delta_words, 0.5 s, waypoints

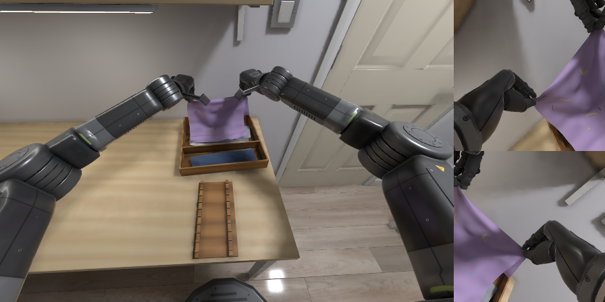R 72 302 619, -8 84 53, -38 -52 76, 0, tips 15 38 125, 22 49 125, 3 48 126, -12 46 122, -28 49 109. L -144 310 588, -8 84 54, -16 52 -84, 0, tips 15 -38 126, 23 -51 126, 4 -51 126, -12 -47 122, -28 -49 109. Base. Head -3 36. Camera 495, 1 72 69, 100 -1 0

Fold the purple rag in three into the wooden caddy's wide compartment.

R left 4 down 25 away 24 tipnear 2t501512496i499493497m501497499r500501500l500500500 L left 5 down 26 away 25 tipnear 2 tipright 1t501486496i498509497m500504498r500499500l500499500 E500500
